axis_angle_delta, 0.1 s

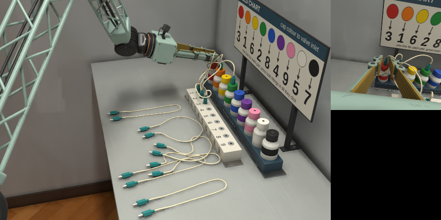R 734 -765 1009, 0 -96 -28, -100 0 0, 26. Base. Camera -559 -277 1630, 82 -19 -54, -24 -97 -1

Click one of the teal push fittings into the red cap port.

position: -0.4 2.0 2.0; rotation: 1.00 -0.03 -0.08 8.7; gripper: 2.6
base: 0.0 0.0 0.0
